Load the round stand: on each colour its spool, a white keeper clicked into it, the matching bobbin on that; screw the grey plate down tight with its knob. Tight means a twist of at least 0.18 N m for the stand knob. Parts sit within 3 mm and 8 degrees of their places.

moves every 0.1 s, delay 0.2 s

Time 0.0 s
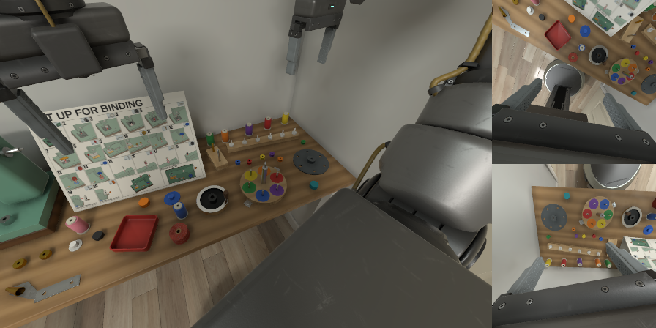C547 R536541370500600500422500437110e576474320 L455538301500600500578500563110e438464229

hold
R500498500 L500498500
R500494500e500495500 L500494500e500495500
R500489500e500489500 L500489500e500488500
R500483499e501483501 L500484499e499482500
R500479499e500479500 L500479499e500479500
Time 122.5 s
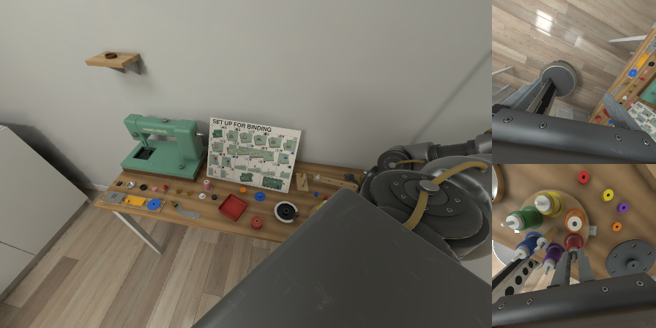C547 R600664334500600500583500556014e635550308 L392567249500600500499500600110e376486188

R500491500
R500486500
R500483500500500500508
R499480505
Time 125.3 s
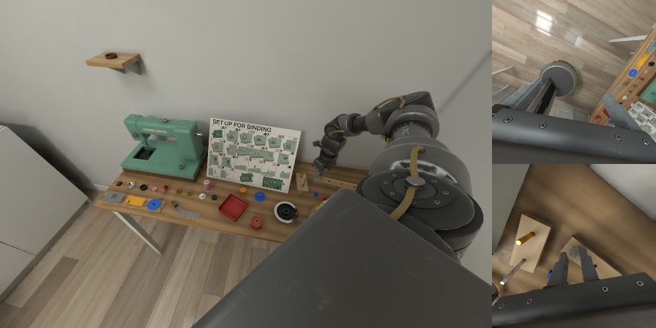C547 R589676393500600500583500556022e601563349 L392568249500600500499500600110e375487188

hold
R500500499500500500478
hold
hold
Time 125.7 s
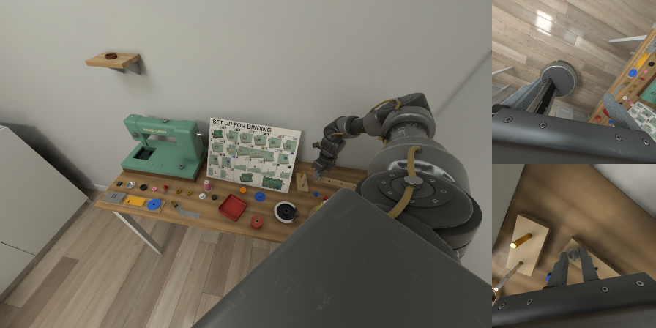C547 R589678393500600500583500556022e600565350 L392568249500600500499500600110e375487188

hold
hold
hold
R500498500
R500494500
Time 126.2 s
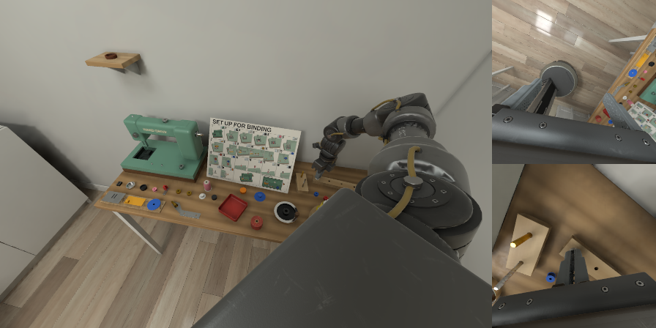C547 R589678393500600500583500556004e600565350 L392568249500600500499500600110e375487188

R500489500
R500486500
R501482495
R502480486
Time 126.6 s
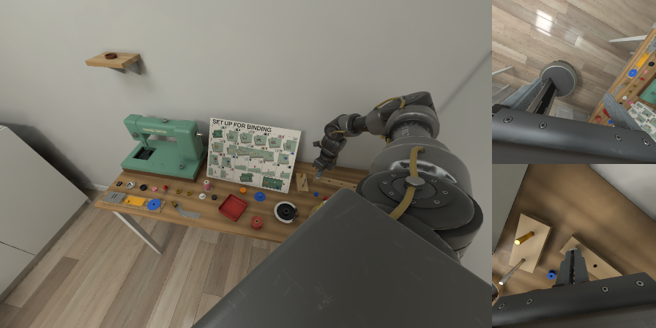C547 R589675393500600500583500556004e602564349 L392568249500600500499500600110e375487188

R504479474
R505479462
R506480455
R507483452
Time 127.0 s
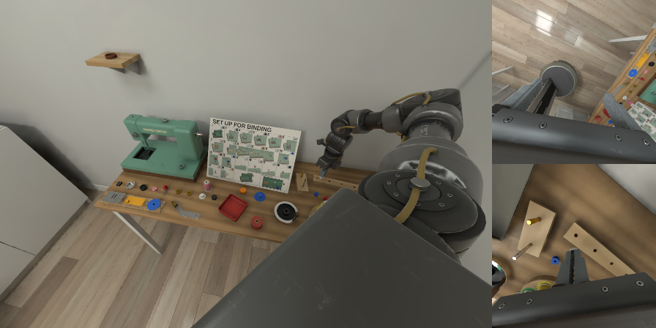C547 R590667386500600500583500556004e609559344 L392568249500600500499500600110e375486188

R507485452e528490465
R507487451e526492463
R507488452e524492465
R507490454e522493466
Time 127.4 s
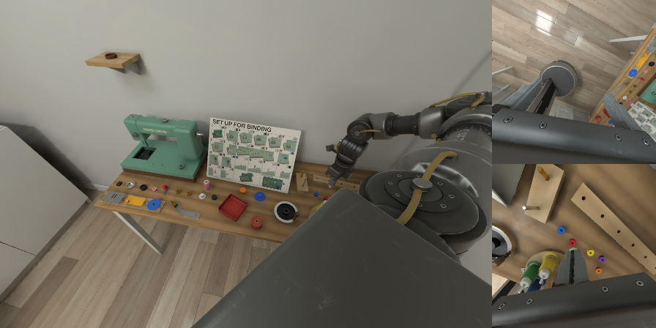C547 R593660367500600500583499556004e622553331 L392567249500600500499500600110e375486188

R505494462
R503499472
R502501484
R501501494
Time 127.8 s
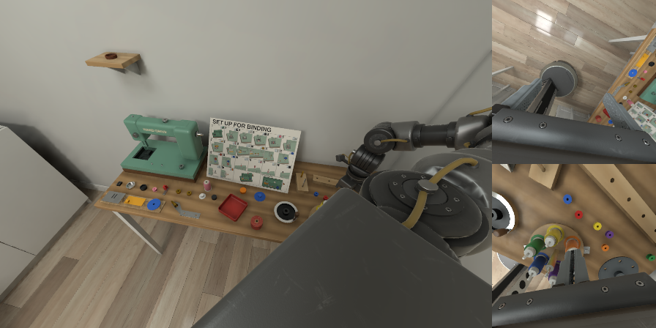C547 R595656349500600500583500556004e630550317 L392568249500600500499500600110e375486189

hold
hold
hold
R500503499
R500507499
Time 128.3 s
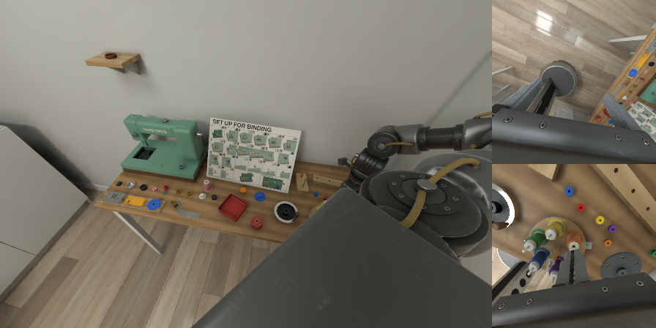C547 R595657346500600500583500556004e632550314 L392568249500600500499500600110e375486188

R500509499
R500509500
R500509500
R500509500
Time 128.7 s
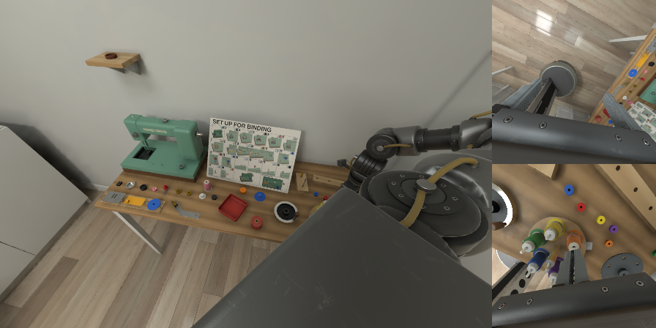C547 R596659346500600500583500556004e631550316 L392568249500600500499500600110e375486188

R500509500
R500510500
R500510500
R500509500
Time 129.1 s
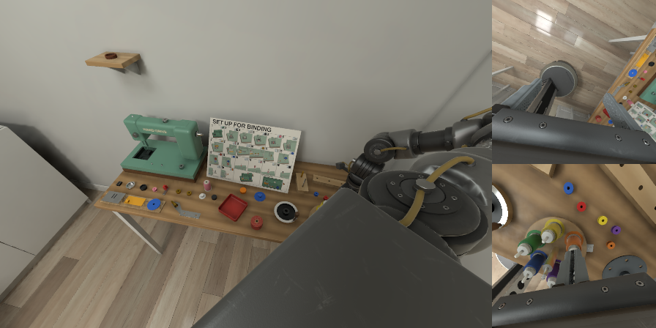C547 R596663346500600500583500556004e630551318 L392568249500600500499500600110e375486188

R500510500
R500513500
hold
hold
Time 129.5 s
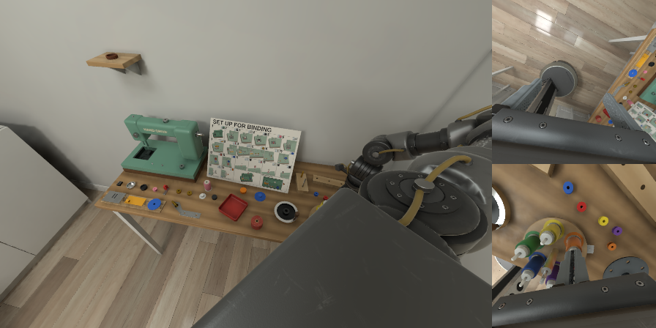C547 R596665347501600501583499556004e630551320 L392568249500600500499500600110e376487189

R500507500
R501502500
R501498500
R500496500
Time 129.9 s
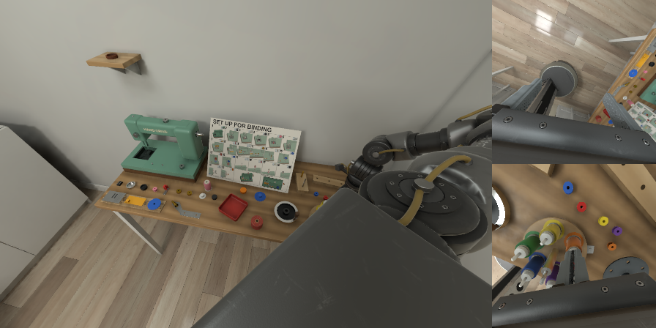C547 R596664347500600500583499556004e629551320 L392568249500600500499500600110e376487189

R500495499
hold
hold
hold
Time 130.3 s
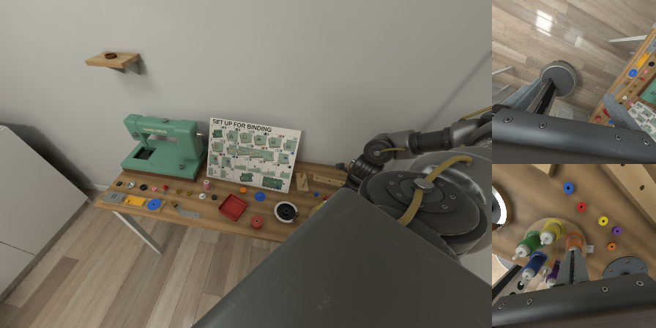C547 R596663346500600500583500556004e630551318 L392567249500600500499500600110e375486188

hold
R500503500
R500504500500500500510
hold
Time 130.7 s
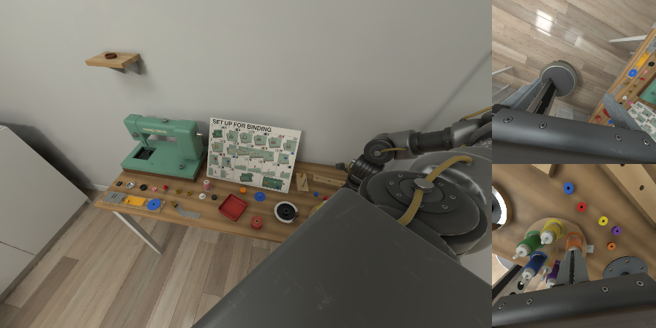C547 R596663346500600500583500556004e630550318 L392567249500600500499500600110e375486188

R500501500
hold
R500500500
R500496500
